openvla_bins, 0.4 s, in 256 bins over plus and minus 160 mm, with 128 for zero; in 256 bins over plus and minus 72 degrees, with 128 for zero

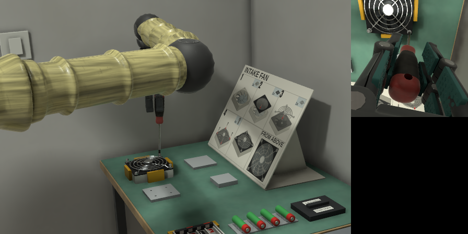R -65 -40 1674, 6 95 29, -10 -29 95, 31. Base. Camera 631, -6 -96 -28

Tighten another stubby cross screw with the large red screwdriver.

128 127 130 131 188 146 0 128 128 128
